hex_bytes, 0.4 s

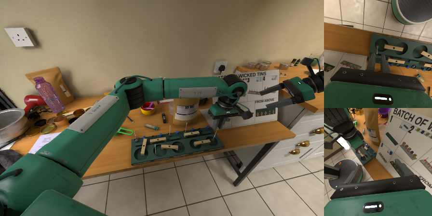R 447 300 443, -72 64 27, 35 0 94, 100. L 258 427 403, 0 100 0, -98 0 -20, 16. Base. Head 18 38. Camera 533, 0 62 79, 100 0 0

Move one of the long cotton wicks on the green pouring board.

80080080080080080017483A7E88E7800800800DB3800800800800800
